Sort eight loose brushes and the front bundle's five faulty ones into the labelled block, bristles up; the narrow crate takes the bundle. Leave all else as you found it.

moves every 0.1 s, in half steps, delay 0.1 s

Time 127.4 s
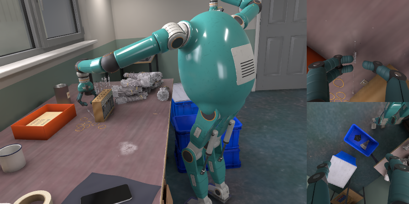C520 R605533709500600500424500434126t500425646i512574647m488574647e665505678 L388623586500600500587500549018t500518630i512483630m488483631e440549534

hold
hold
hold
hold
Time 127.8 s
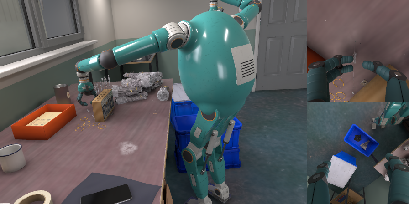C520 R605533709500600500424500434126t500425646i512574647m488574647e665505678 L388623586500600500587500549018t500518630i512483630m488483631e439547534

L501502498
L498516495
L494530489
L495536487500502500500
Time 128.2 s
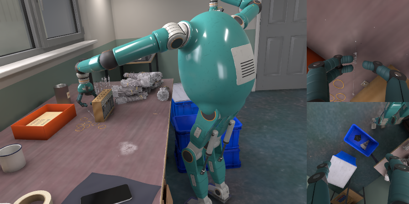C520 R605533709500600500424500434126t500425646i512574647m488574647e665505678 L387626585500600500587500549018t500518630i512483630m488483631e439549535

L494534489
L496530494
L499522497
L498510499
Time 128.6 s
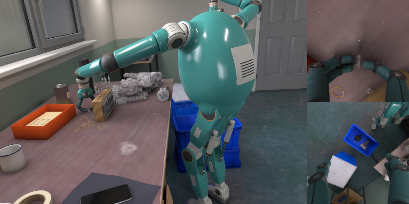C520 R605533709500600500424500434126t500425646i512574647m488574647e665505678 L387632583500600500588500548018t500518630i512483630m488483631e440552536

L500504500
hold
Lt500495500i500504500m500504500
Li500505500m500505500
Lt500495500
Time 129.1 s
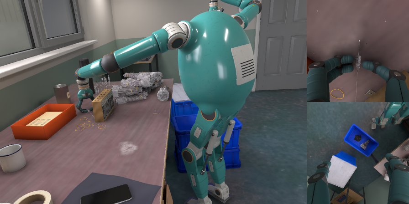C520 R605533709500600500424500434126t500425646i512574647m488574647e665505678 L387633583500600500588500548012t500515629i512485630m488486630e440552536

Lt500497500i500505500m500505500
Lt500497500i500505500m500505500
Lt500502500i500505500
Lt500500499i500500499m500500499
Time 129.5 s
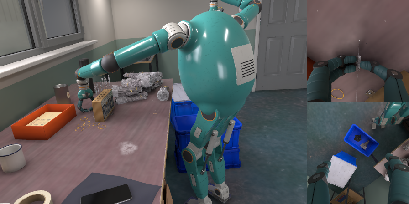C520 R605533709500600500424500434126t500425646i512574647m488574647e665505678 L387633583500600500588500548006t500513630i512490631m488490631e440552536

Lt500497497i500501498m500501498
Lt500494496i500502498m500502498
Li500503498
Lt500495498i500504499m500504499
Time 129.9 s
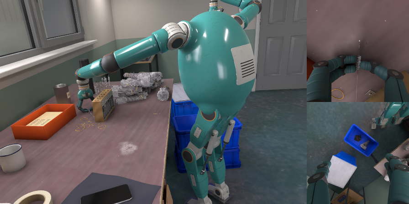C520 R605533709500600500424500434126t500425646i512574647m488574647e665505678 L387633583500600500588500548005t500512628i512490630m488490629e440552536

hold
hold
L497480503t500495498i500505498m500504498
L495456507m500505498
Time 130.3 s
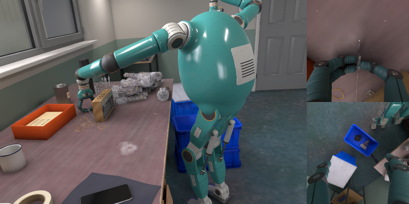C520 R605533709500600500424500434126t500425646i512574647m488574647e665505678 L387631583500600500588500548003t500511628i512490630m488490630e440552536

L495430507
L498412504t500495498
L499392502e492442484
L499378502t500494497
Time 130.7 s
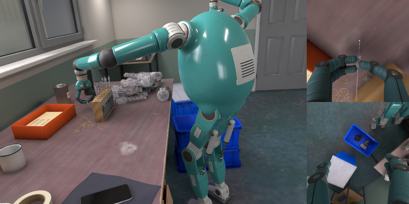C520 R605533709500600500424500435126t500425646i512574647m488574647e665505678 L386613584500600500588500548003t500511629i512491630m488491630e438542533

L499372502
L502376501
L500372500
L502372501502500501500
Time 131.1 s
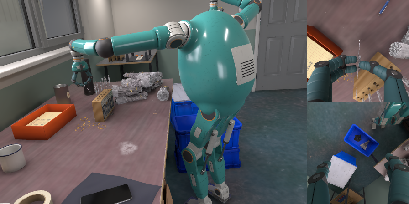C520 R605533709500600500424500434126t500425646i512574647m488574647e666505678 L386585585500600500588500548003t500511629i512491630m488491630e437530531

L511388511510498508500
L521406522519494517500
L536420534532492526500e523450429
L546428545542490535500
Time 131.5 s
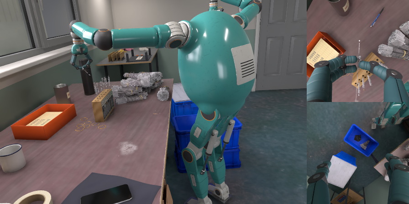C520 R605533709500600500424500434126t500425646i512574647m488574647e666505678 L389564590487598514585504552003t500511629i512491630m488491630e440520522

L554434553547488539500
L555440555549488540500
L553446554549488540500
L554452557549488540500
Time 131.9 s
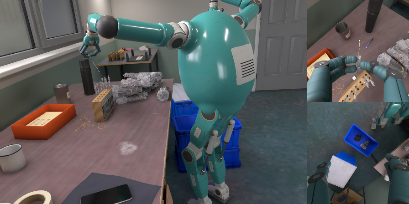C520 R605533709500600500424500434126t500425646i512574647m488574647e665505678 L400550602456579542577511562003t500511629i512491630m488491630e450505507

L553460554546490536500
L551468554544492535500
L551478556542492535500
L550482557544490535500
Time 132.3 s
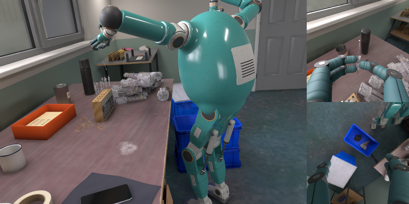C520 R605533709500600500424500434126t500425646i512574647m488574647e665505678 L411542614434548558570511570003t500511629i512491630m488491630e451505506

L546484556548488537500e443654550
L540488551548488537500e455686568
L536494543542488535500e478682575
L532498537535488530500e502664574
